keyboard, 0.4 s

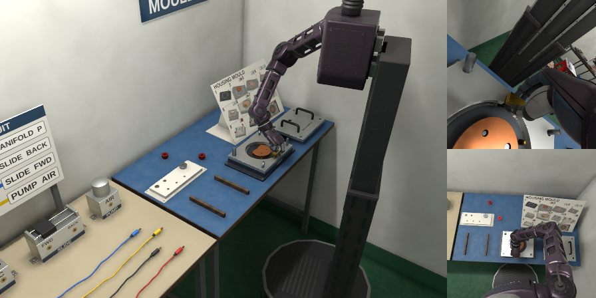R 224 1007 1432, 0 100 0, 80 0 -60, 12, tips 12 27 104, 19 52 105, 5 52 105, -9 36 47, -18 35 43. Base. Camera 1070, 0 57 82, 100 0 0

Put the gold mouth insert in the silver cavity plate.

> a2 i6 e1 l5 x12
